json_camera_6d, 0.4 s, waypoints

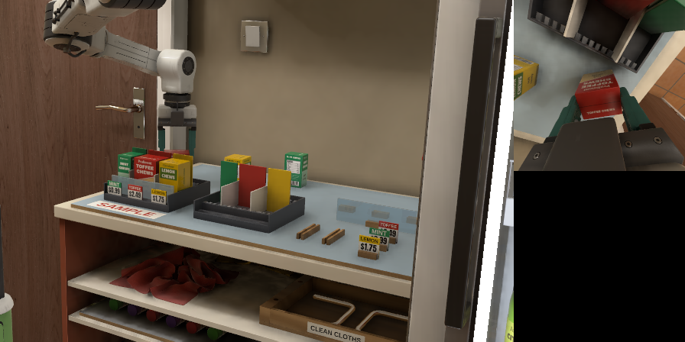R -204 -45 1746, -3 98 22, -99 0 -13, 64. Base. Camera 436, 4 -97 -22
{"arm": {"position": [-0.204, -0.045, 1.746], "rotation": [0.129, 0.220, -0.967, -0.991, -0.004, -0.133], "gripper": 0.064}, "base": [0.000, 0.000, 0.000]}

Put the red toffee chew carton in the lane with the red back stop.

{"arm": {"position": [-0.203, -0.068, 1.741], "rotation": [0.129, 0.221, -0.967, -0.991, -0.004, -0.133], "gripper": 0.061}, "base": [0.000, 0.000, 0.000]}
